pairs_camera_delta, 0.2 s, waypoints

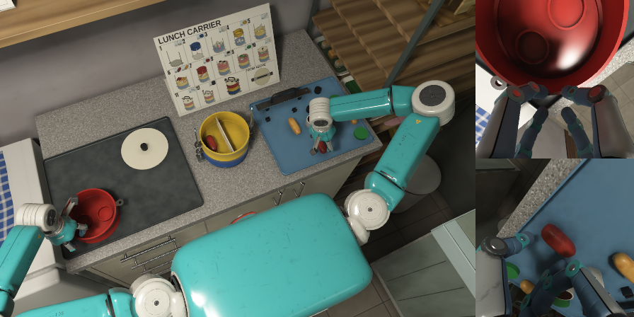R 296 -65 1249, 24 33 91, -39 -83 40, 70, tips 0 -41 123, -17 0 79, 0 43 123, 11 0 102. L -490 234 1078, 2 42 91, 92 -37 16, 27, tips 0 20 123, 20 0 123, 0 -21 123, -21 0 123. Base. Camera 1156, 0 -44 -90

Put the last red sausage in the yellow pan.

R: position x=+0 y=+4 z=+9 grip=+1 index index_x=+0 index_y=+0 index_z=+1 middle middle_x=+0 middle_y=+0 middle_z=+0 ring ring_x=+3 ring_y=+0 ring_z=-3 | L: position x=-1 y=+1 z=+1 thumb thumb_x=+0 thumb_y=+0 thumb_z=+0 index index_x=+1 index_y=+0 index_z=+0 middle middle_x=+0 middle_y=+0 middle_z=+0 ring ring_x=+0 ring_y=+0 ring_z=+0 | base forward=-1 left=+0 turn_left=+0.0
